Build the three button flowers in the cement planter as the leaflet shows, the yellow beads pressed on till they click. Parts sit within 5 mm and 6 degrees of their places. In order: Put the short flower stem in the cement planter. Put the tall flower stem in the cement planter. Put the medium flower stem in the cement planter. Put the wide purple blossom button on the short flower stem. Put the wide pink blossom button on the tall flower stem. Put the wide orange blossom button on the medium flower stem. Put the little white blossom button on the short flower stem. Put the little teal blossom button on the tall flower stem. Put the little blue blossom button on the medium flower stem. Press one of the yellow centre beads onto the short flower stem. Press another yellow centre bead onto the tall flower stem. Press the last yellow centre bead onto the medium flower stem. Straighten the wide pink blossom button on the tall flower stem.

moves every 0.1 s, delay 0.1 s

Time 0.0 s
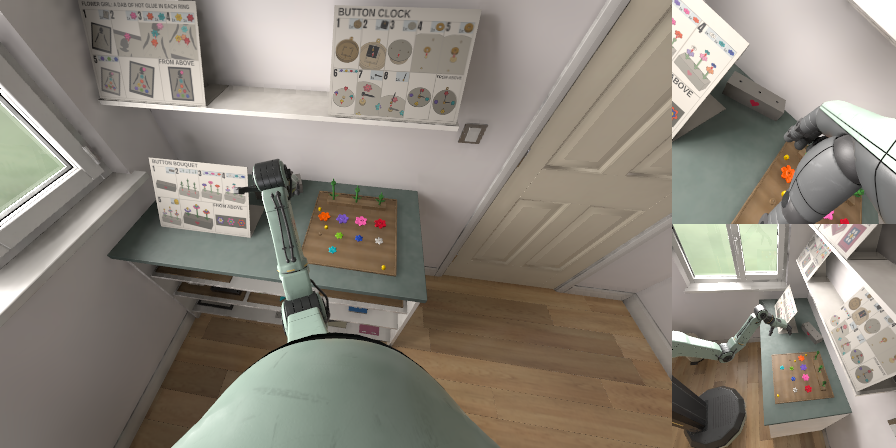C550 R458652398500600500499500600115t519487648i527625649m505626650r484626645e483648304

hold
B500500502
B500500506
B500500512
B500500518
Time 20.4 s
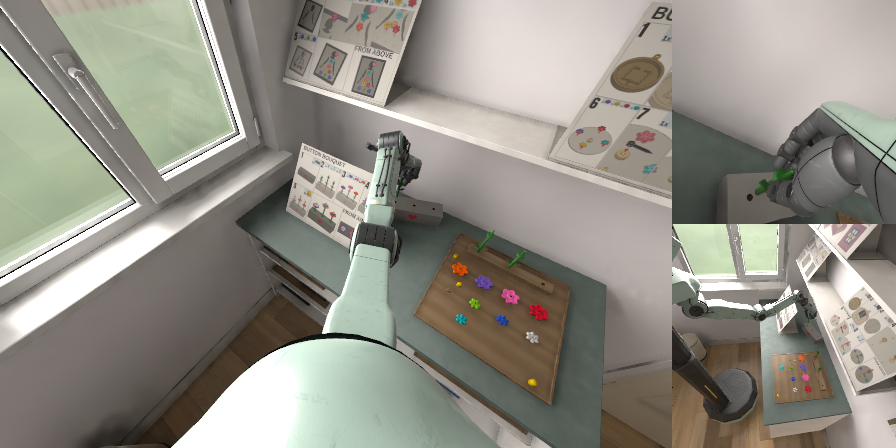C550 R564659438502600501576498565013t520539649i528572650m505571650r487548580e523615332

hold
hold
hold
R500507500
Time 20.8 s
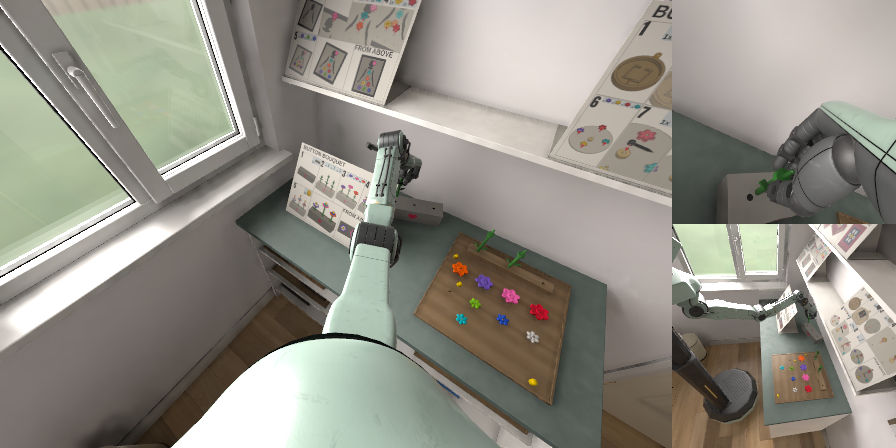C550 R564659438502600501576497565013t520539649i528572650m505571650r487548580e523616332

R500513500
R500515499
R500513500
R500508500
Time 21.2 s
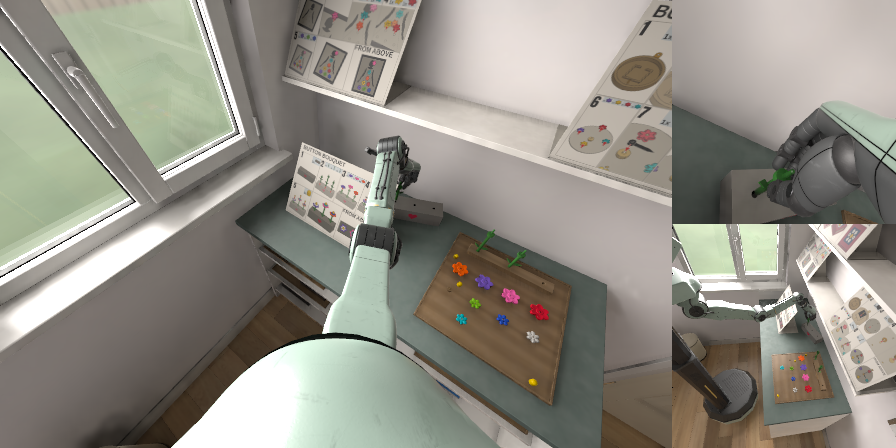C550 R564664438502600501576498565013t520539649i528572650m505571650r487548580e523616331

hold
hold
hold
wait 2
R500501499
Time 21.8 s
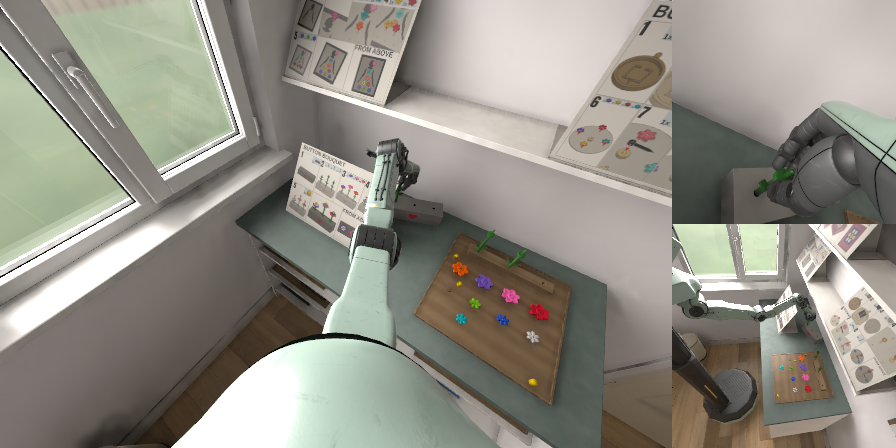C550 R564665438502600501576497565013t520539649i528572650m505571650r487548580e523617331

R500503499
R500505500
hold
hold
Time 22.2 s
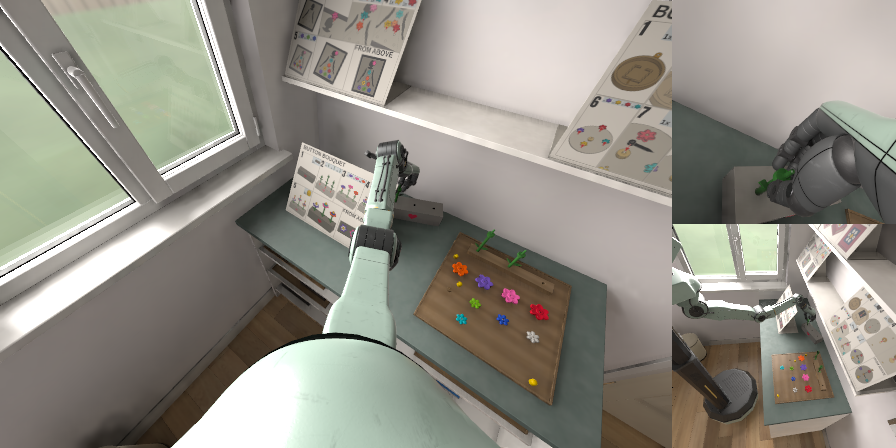C550 R564667438502600501576498565013t520539649i528572650m505571650r487548580e523617331

hold
hold
R500504500
R500508500
R500511499
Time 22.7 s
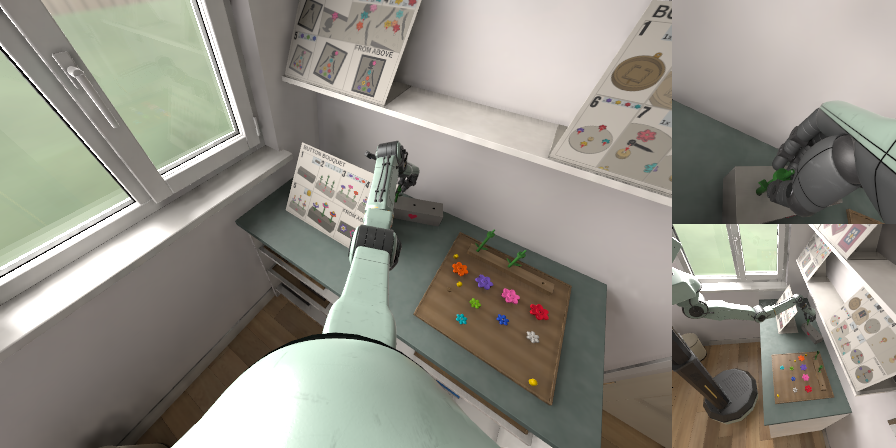C550 R564668438502600501576497565013t520539649i528572650m505571650r487548580e523617331

R500512499
R500510500
R500507500
R500505500
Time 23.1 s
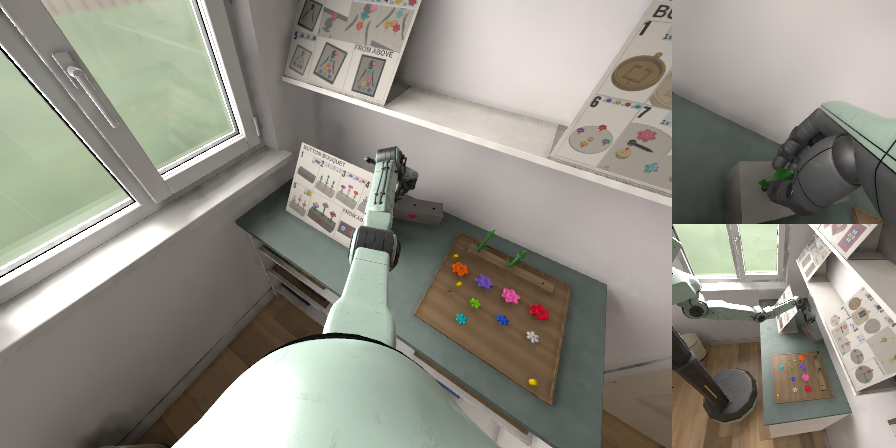C550 R564672438502600501576498565013t520539649i528572650m505571650r487548580e523618331

R500503500
hold
hold
R500500500t499501500i499500500m500499500
Rt500501500i500499500m500499500
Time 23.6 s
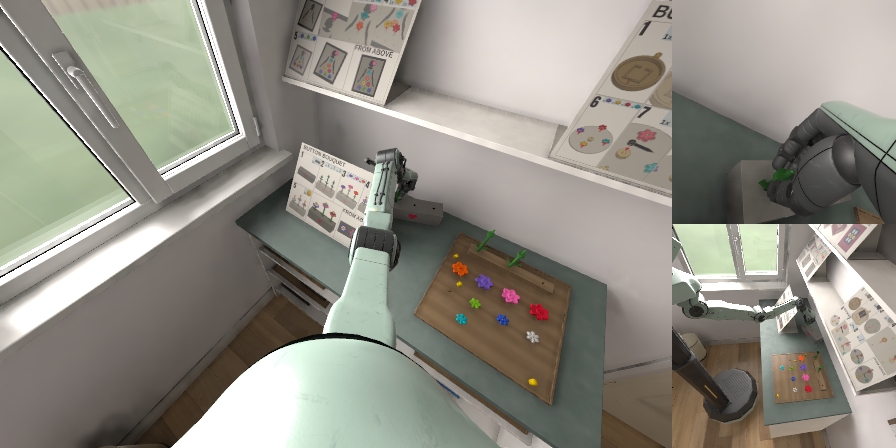C550 R564673438502600501576497565013t520539649i528572650m505571650r487548580e523618331

Rt500499500i500501500m500501500
R500500500
Rt500499500i500502500m500501500
Rm500501500
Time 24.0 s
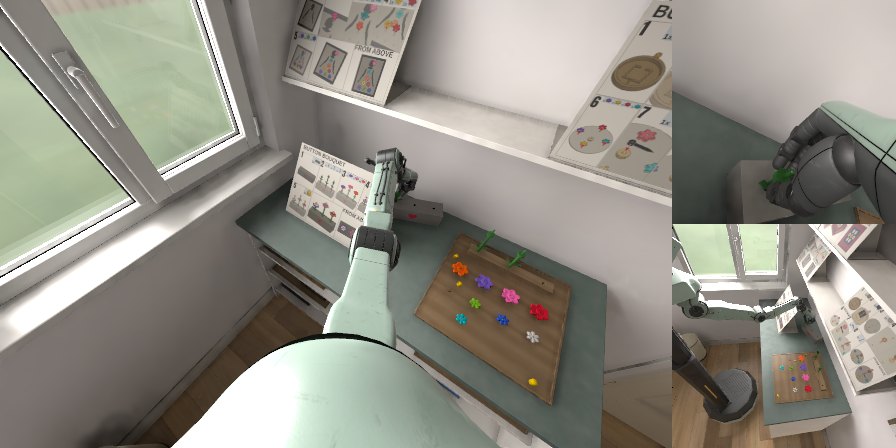C550 R564673438502600501576498565016t520538649i528573650m505573650r487548580e523618331

Rt500495500i500505500m500506500
R500499500t500493500i501508500m501509500
R500493500i502506500m502507500
R500486500t499497500m502504500
